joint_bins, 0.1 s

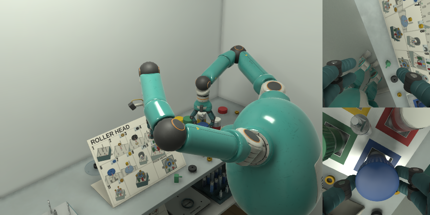R joints 109 70 -88 130 -78 78 69, 342 -165 138, -1 -2 -100, -98 -20 1, 49, tips 0 -33 145, 12 33 147, -12 33 146. L joints 128 85 -84 109 -58 103 10, 376 266 341, 0 1 -100, 72 -69 0, 56, tips 0 37 145, 12 -36 146, -12 -36 146. Torso joints 472. Base. Camera -179 1151 979, 44 -77 -46, -88 -48 -4

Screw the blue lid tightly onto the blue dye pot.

129 128 127 127 129 128 170 68 128 128 128 128 128 128 128 128 128 128 128 128 128 128 128 128 114 128 128 128 128 128 128 128 128 128 128 128 128 128
